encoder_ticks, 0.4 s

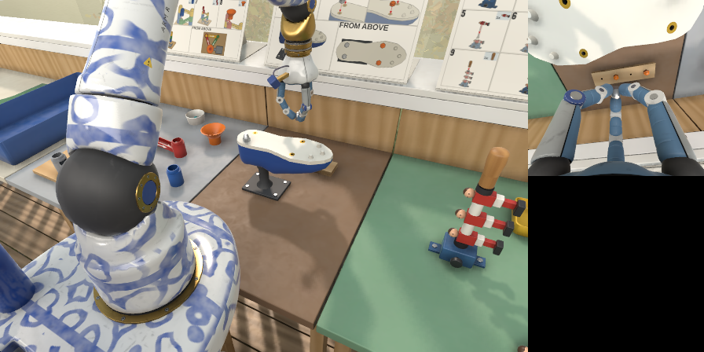R joints -14 38 -22 89 16 56 -62, 574 -7 188, 1 1 -100, 65 76 1, 11, tips 0 -14 147, 12 7 147, -12 6 147. Torso joints 581. Base. Camera -114 -328 589, 67 42 -61, 49 -87 -7
1889,2475,1801,3060,2234,2689,1341,11,0,-14,147,12,7,147,-12,6,147,581,0,0,2048

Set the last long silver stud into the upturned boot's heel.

1915,2399,1913,3121,2133,2680,873,0,0,-5,143,0,0,141,0,-1,141,581,0,0,2048
